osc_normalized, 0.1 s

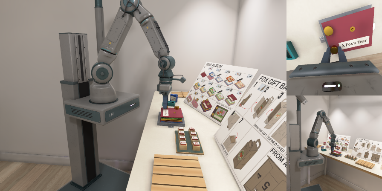R 394 112 60, -1 0 -100, 25 -97 0, 23. Base. Camera 791 -772 370, -50 83 -26, 86 52 0

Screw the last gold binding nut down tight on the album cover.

[0.001, -0.001, -0.003, 0.000, 0.000, 0.311, 0.32, 0.000, 0.000, 0.000]
